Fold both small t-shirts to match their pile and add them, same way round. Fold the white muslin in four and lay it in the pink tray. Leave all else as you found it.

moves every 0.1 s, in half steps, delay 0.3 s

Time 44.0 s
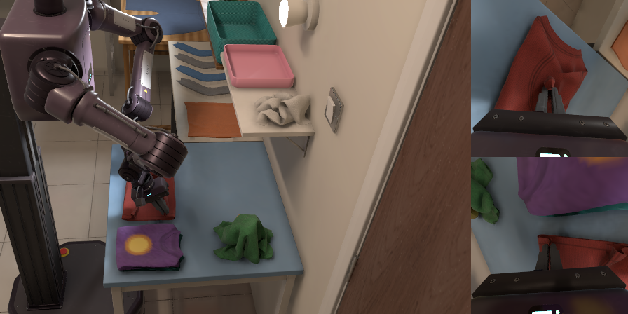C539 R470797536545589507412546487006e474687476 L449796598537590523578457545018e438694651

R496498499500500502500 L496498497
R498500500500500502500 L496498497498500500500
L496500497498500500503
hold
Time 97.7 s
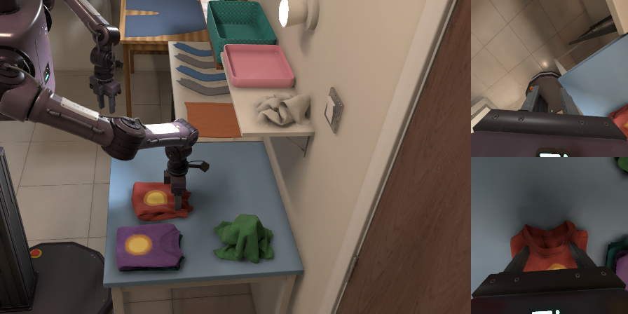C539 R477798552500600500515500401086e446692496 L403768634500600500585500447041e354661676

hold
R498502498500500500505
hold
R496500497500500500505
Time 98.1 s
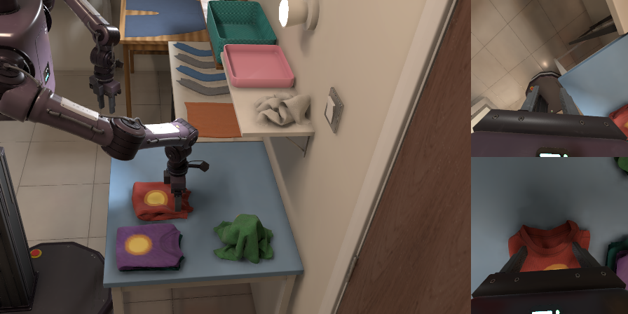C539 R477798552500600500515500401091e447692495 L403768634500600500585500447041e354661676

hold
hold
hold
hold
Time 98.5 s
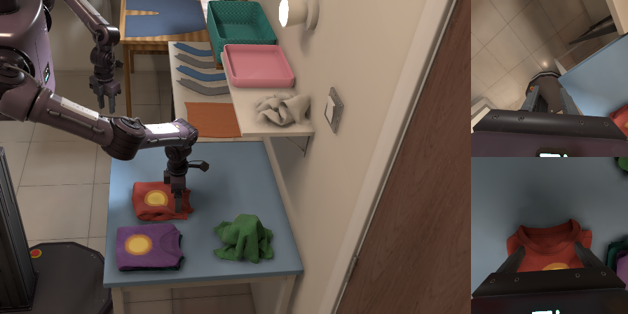C539 R477798552500600500515500401100e446692495 L403768634500600500585500447041e354661676

R497488495
R497474493
R495462493502502500500
R493456491502504500496
R492460489502514500500
R490468488502524502500
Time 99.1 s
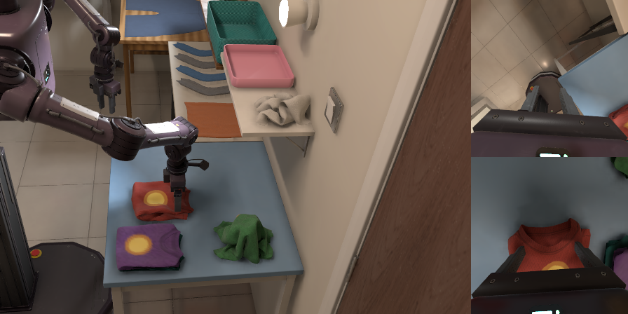C539 R477795552500600500514500401101e448690492 L403768634500600500585500447041e354661676

R486476486502528502500e502492476
R484478483504528501500
R484478483504528501496
R481480481504528503500
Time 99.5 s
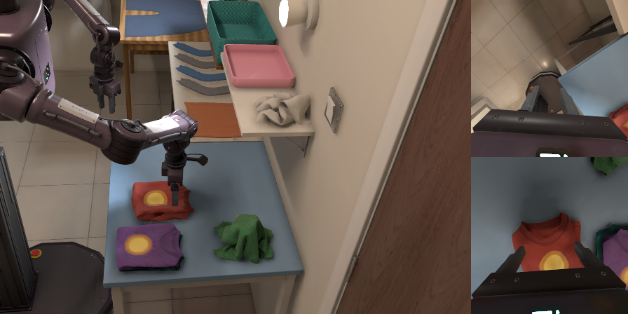C539 R475787550499600502501502400098e449687485 L403768634500600500585500447041e354661676

R477484478504528503496
R477488476502530502500
R477490476502528502496
R475492476504526503500
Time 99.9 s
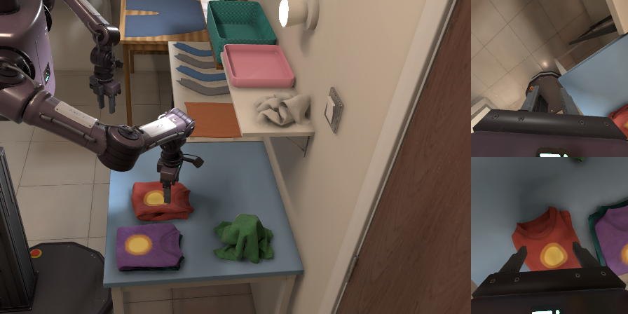C539 R472782546499600505480504402089e447688477 L403768634500600500585500447041e354661676

R479496478502520500496
R484498483502514500500
R491498491502508500496
hold
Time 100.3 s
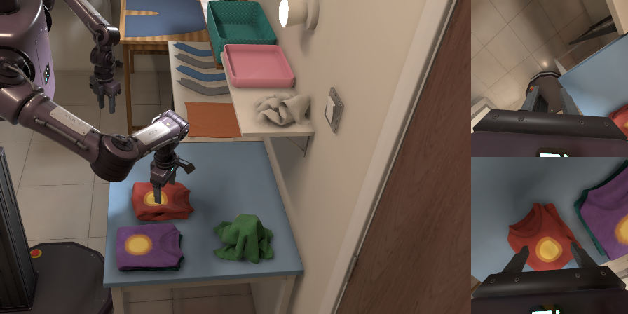C539 R467781541499600507460506409081e445689469 L403768634500600500585500447041e354661676

R498500500500500500496
hold
R498500498500500500497
hold
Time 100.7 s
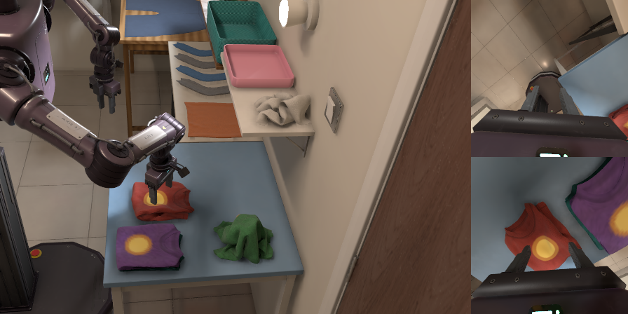C539 R466780540499600507455506411073e444689468 L403768634500600500585500447041e354661676

R497498493500502500500 L504498488500498500500
R494498489500506500500 L517498472498496500500
R491498482502510500495 L532500452498494498500
R488500476504514499500 L545502434496490497500
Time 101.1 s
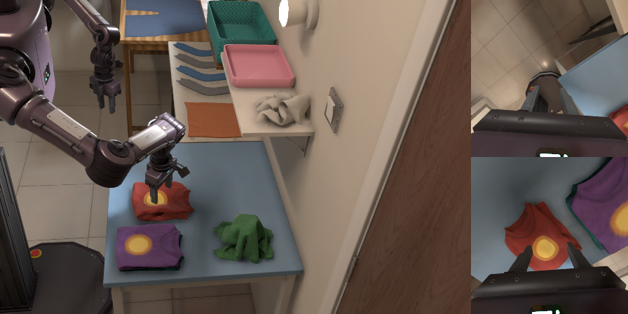C539 R466781540499600507455506411070e444689468 L403768634500600500585500448041e355661676

R486500472504518499497 L551502423494488497500
R484498473504520499500 L551502419494486497500
R483498477504520499496 L547504420496486497500
R483498479504520499500 L544508424496488497500e594524470
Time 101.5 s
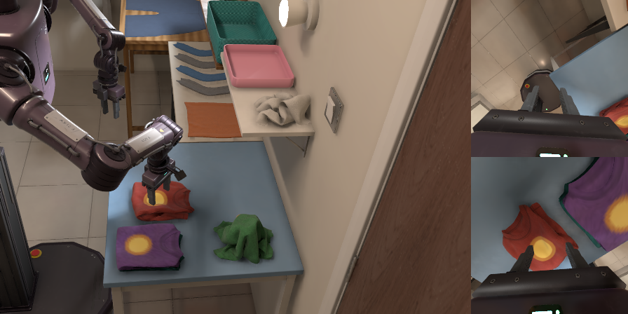C539 R464781536501600509447508415062e442689461 L411769622501600497588497453041e371666675

R483500481504520501497 L544508426494488497500e584520467
R484500483502520500500 L542508428494486497500
R484498487502520498496 L540510429494486497500
R483498489504520499500 L535512433494488497500
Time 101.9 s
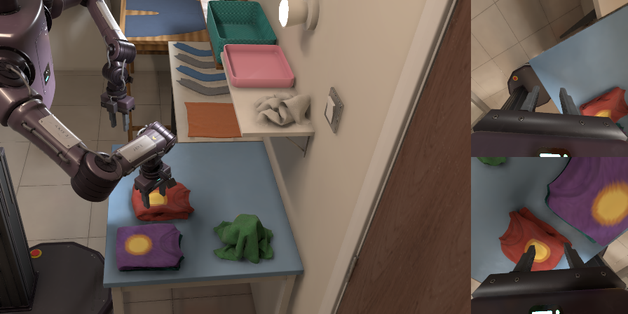C539 R460780531503599512435511425055e438690454 L422770606504600494592494462041e391671669

R485500490504518499496 L532512436494488497500
R485500490504518499500 L530512440494486497500
R487500494504520499500 L529512442494486497500
R489500494504524501500 L527514446492484497500e534518465
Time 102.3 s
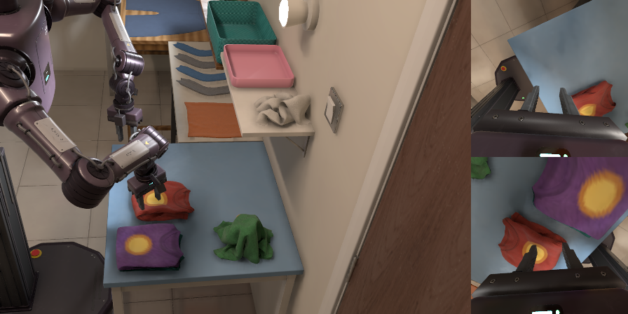C539 R457780528505599513424513436047e434690450 L431773590506599490596491472041e404677661

R486502498506526501497 L522518449492482497500
R486508500508526501500 L520522451492478497500
R485514504510528504500 L516526450492476497500
R484518510510530504500 L511530453490476496500
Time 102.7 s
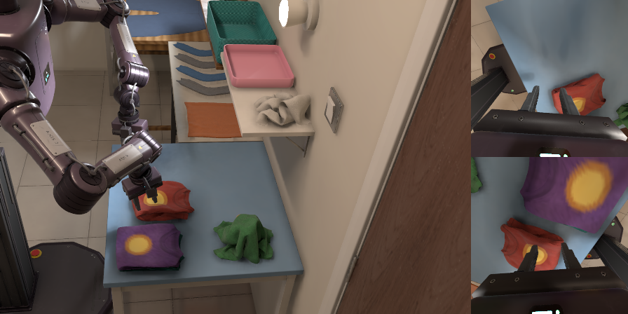C539 R455781527508598516415515450044e431691446 L438776578509599487598489484041e411682653

R484522512510530504500 L509532455490476496500
R484526514510528502500 L507534459493476495500
R486522514508524501500 L503530466492480497500
R488516512506518503500e497508504 L500524476494486497500
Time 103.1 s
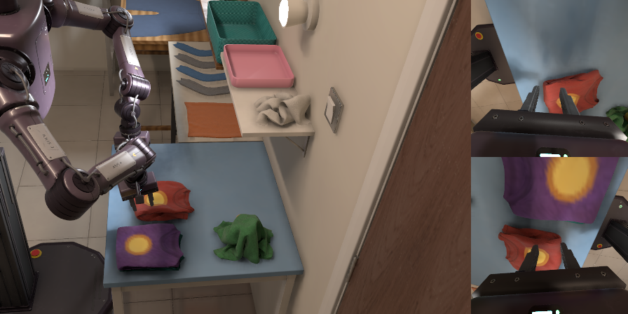C539 R452784528510597521406515471044e427694444 L441783567514598483599486503041e413690646

R493510509504512501500 L500514486496490497500
hold
hold
hold
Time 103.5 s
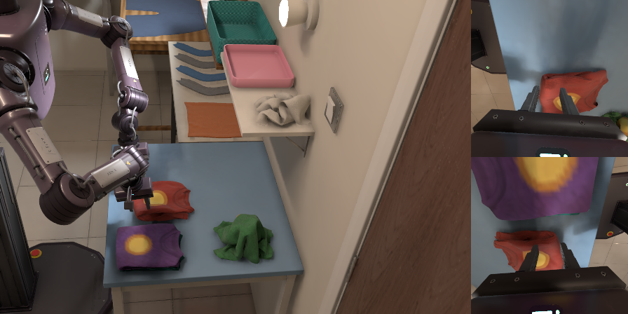C539 R450789531511596524402515488044e425696444 L442789560518596481597485517041e413695643

hold
hold
R498498502 L498500502
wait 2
L498498502
hold
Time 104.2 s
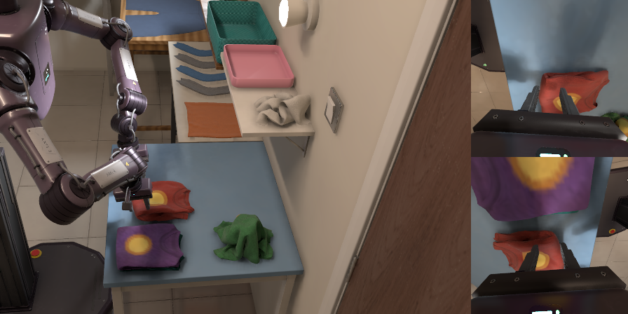C539 R449789531512596524402515489044e425696444 L442789560519596480597485518041e413695643

R500500502
R499504504 L498504500
R499508504 L498508500
R497514504 L498514500
R499518506 L498520500
R499522506 L498522500
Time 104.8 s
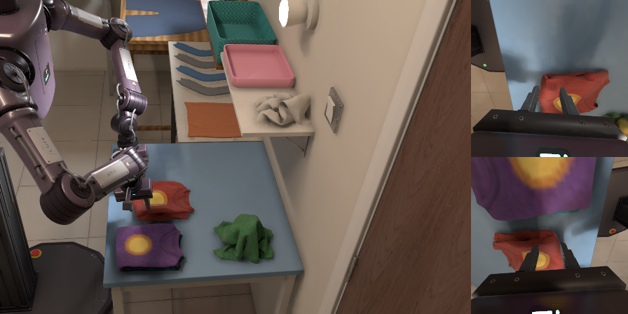C539 R450790532512596524402515489044e425697445 L442790560519596480597485518041e412695643

R497522504 L498522502
R498522502 L498522500
R498520500 L498520500e506504491
R498516500 L498516500
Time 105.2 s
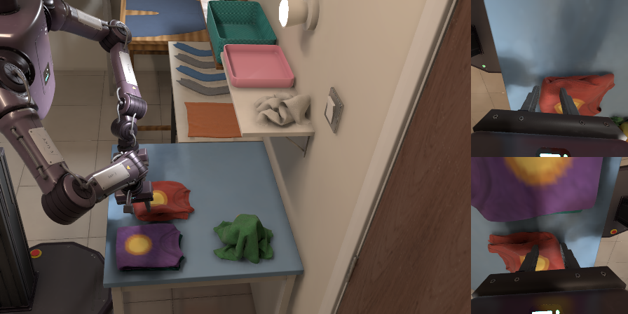C539 R450795533512596524402515489044e425699447 L442795560519596480597485518041e412697642

R498512500500500500497 L500512500
R498506500500500500508
L498502502
hold
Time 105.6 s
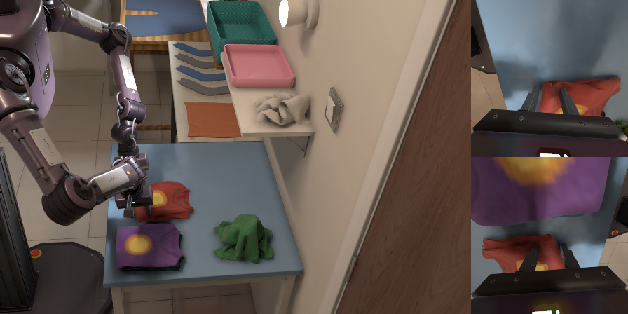C539 R450799533512596524402515489044e425701448 L442799560519596480597484518041e412698640

hold
hold
hold
R500502500500500500496 L498500502500500500496
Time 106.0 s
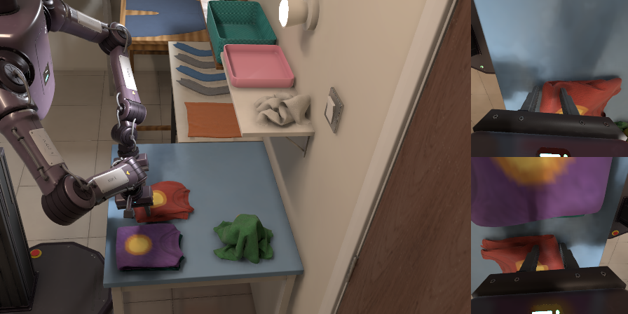C539 R450799533512596524402515489042e425701448 L442799560519596480597484518041e412698640

L500500502
R502500500 L502502502
R504500501500500500506 L504500503
R504502501500500502506 L502500502500500502496
R504502501500500500506 L504500501
R504500501500500500506 L502500500500500500496
R504500501498500500506 L504500503
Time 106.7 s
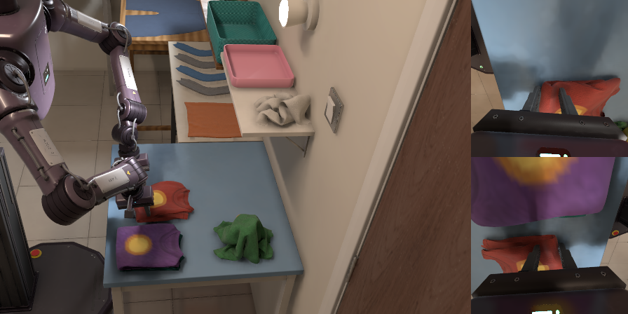C539 R451799533512596525402515489034e425701448 L443799560519596480597484518033e412698640

R504502501498500500506 L502502502500500500496
R504502501500500500506 L504502503
R504502501500500502506 L504502503500500502496
R504502501500500500506 L506500503
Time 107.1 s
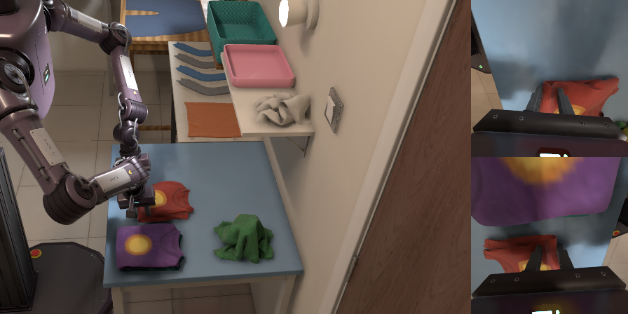C539 R452799533512596524402515489026e426701449 L444799560519596480597484518026e413698640

R504502501500500500506 L504502503500500500496
R502502500500500500506 L502502502
R502502500500502500506 L500502502502500500496
R500502500500502500506
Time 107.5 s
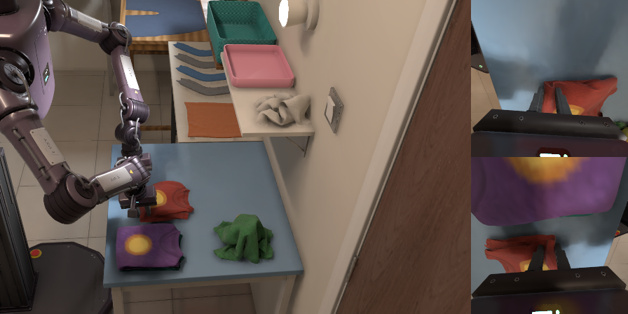C539 R453799533512596524402515488020e426701449 L445799560519596480597485518018e413698640

R500502500500500500506 L500502500500500500496
R500502500500500500506
R498504500500500500506 L498502502500500500497
R498504500500500500506
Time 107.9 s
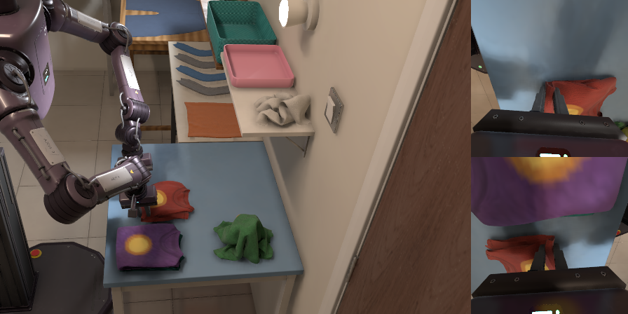C539 R453798533512596524402515489014e426701449 L446798560519596481597484518012e413698640

R498502500500500500506 L498504502500500500497
R498504500500500502506
R500504500498500502506
R500502500498500500500
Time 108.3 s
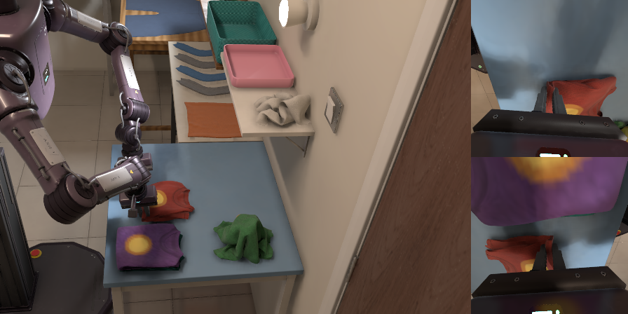C539 R453798533512596525402515489009e426701449 L446798560519596480597484518008e413698640

R498504500500500500506
R498500500 L500500502
R500490500 L500490502
R502476500 L504474503500500502500
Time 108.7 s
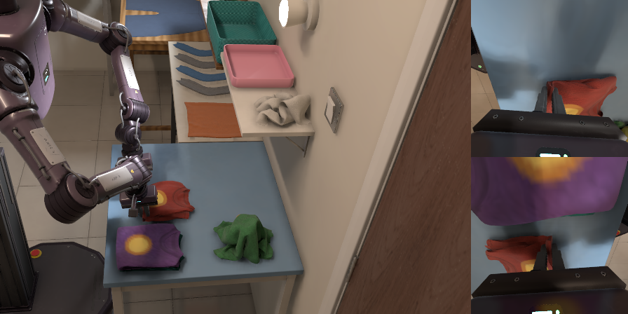C539 R453798533512596524402515489008e426701449 L446798560519596480597484518008e413698640

R506456501500500502506 L508458503
R508444501 L510446502499502504497
R510440502497500504500e520476501 L512440502
R514440502e522474503 L516438503499500504500
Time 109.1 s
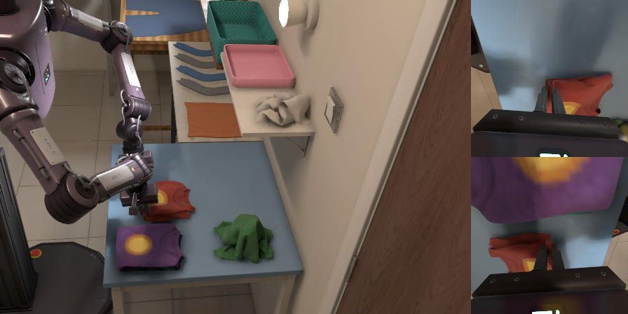C539 R454793533511596524402514489008e427699448 L447793561519596480597485518008e413696641

R516440503499498504500 L518440503499500504500
R516440501499498504500 L519442505501502504500
R518442501499500504500 L520442503499502504500e521468497
R518444499499500504500 L522440499499500504500
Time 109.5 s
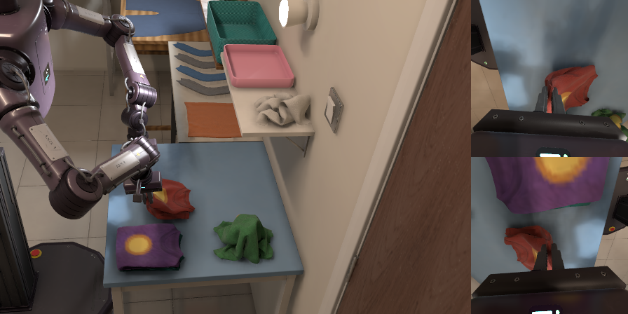C539 R457780534509597524401512488008e430694448 L451780561516597479598488518007e416690643

R519444497499498504500 L522444499
R519444495 L523446496500502502500
R520444489 L524444490
R523442483e515458494 L525442484500500498500
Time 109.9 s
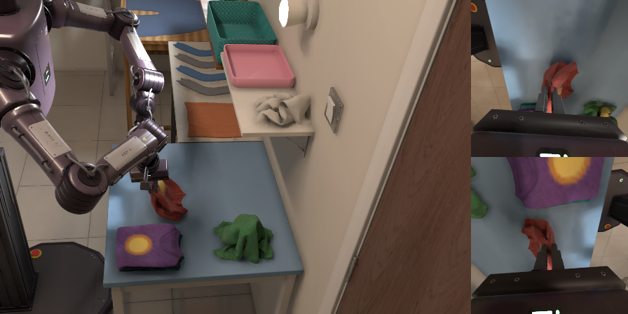C539 R462768533506597524401509487008e433689448 L456767561513597479598490517007e420684643

R525444480500502498500e516442488 L527444480
R526446476e510444485 L530446474
R527450470500500498500e501458482 L529450470500500498500e532456467
R526456466500500498500 L528456466e530456464
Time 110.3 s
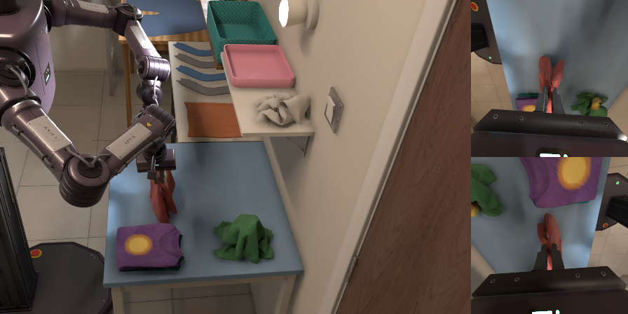C539 R467755530506597524401509488008e436680446 L462755558514597479598490517007e424678639

R522466463501500496500 L524466463501498496500e527466458
R521476459 L523476459501498496500e525466455
R521482455499502494500 L521482455501500494500e524470451
R526484451501502494500 L524484451501500494500
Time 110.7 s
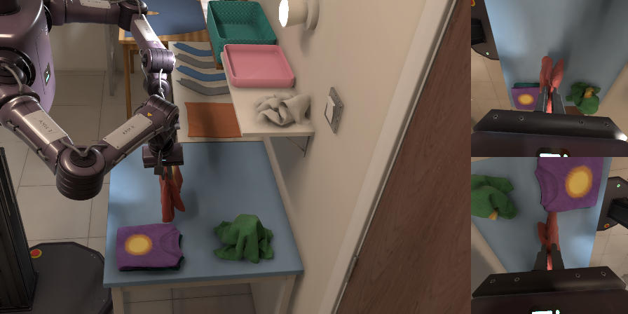C539 R473746522508597524401511488008e434673441 L469746550515597480598488517007e430670632

R527486448501502494500 L525486447501498494500
R527488446501502492500 L527488446501498494500
R527492446501502492500 L525492445499498492500
R525496445501502494500 L525494445499498492500
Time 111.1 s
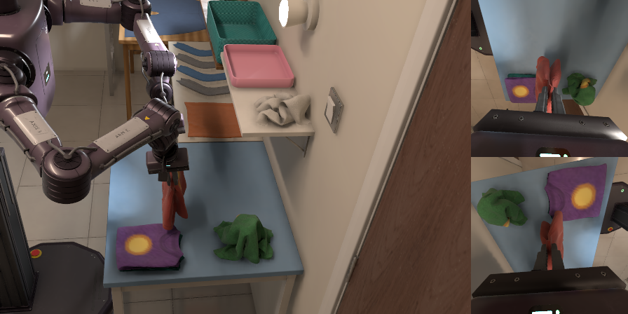C539 R479743511512596524402515489008e429670434 L474743539519596481597484518007e435665620

R523498447501502492500 L523498447501498492500
R521502447500502490500 L521502447502498490500
R517506446500502490500 L517506446502498490500
R514508450502502490500 L512508449500498490500
